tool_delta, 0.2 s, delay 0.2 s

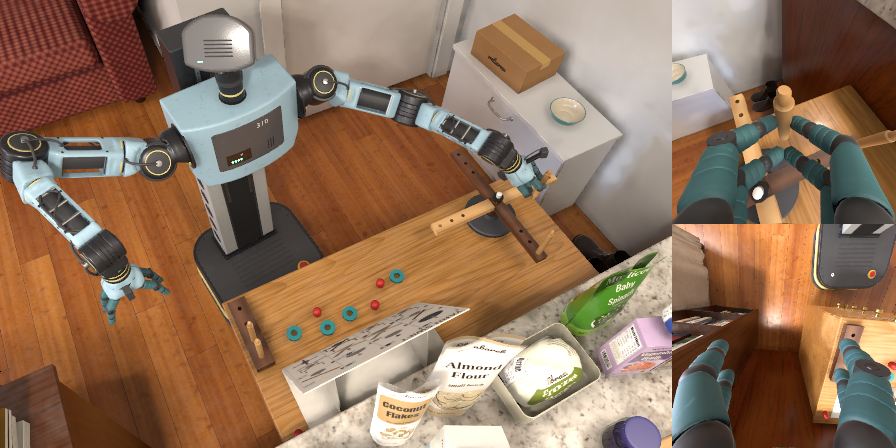R -442 1156 533, 0 100 0, 83 0 56, 112, tips 19 -66 131, 19 66 131, -19 66 131, -19 -66 131. L 572 1190 902, 70 71 5, 7 0 -100, 10, tips 18 13 131, 19 -14 131, -19 -6 127, -19 7 127. Base. Camera 2087, 2 84 54, 100 -2 0

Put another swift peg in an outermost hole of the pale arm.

R500500500500500500500 L543427569516501484490t500492497i500513495m500503499r500497499 B500500500
